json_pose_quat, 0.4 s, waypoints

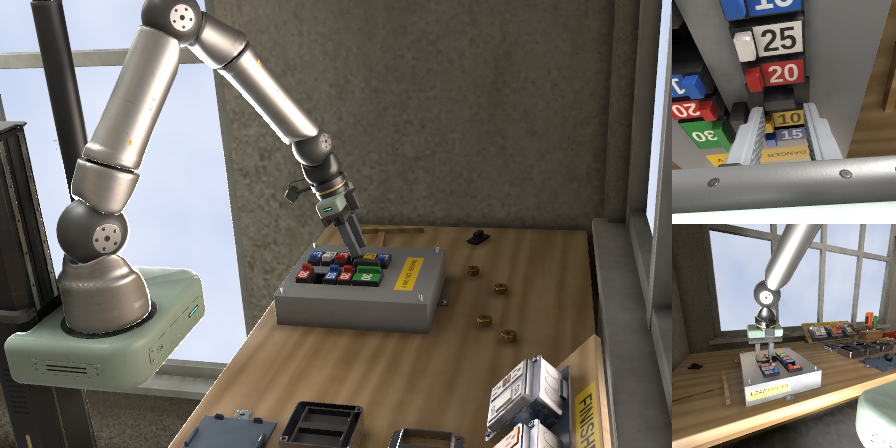R 410 331 96, 34 1 -94, 3 100 2, 34. Camera 779 -1079 703, -26 90 -36, 97 25 -7
{"arm": {"position": [0.410, 0.331, 0.096], "rotation": [0.174, 0.016, 0.985, 0.007], "gripper": 0.034}}

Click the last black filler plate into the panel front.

{"arm": {"position": [0.467, 0.404, 0.112], "rotation": [0.134, 0.272, 0.947, 0.106], "gripper": 0.026}}
